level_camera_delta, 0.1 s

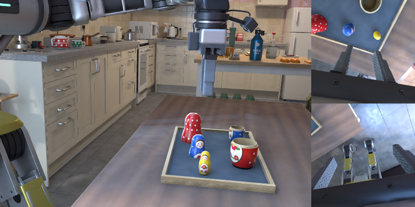R -134 -44 428, 0 100 0, -49 0 -87, 110. L 111 121 677, 0 100 1, -4 0 -100, 40. Base. Camera 1104, 1 23 97, 100 -3 0

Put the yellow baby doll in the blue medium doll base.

R500500500 L499532481500463500500
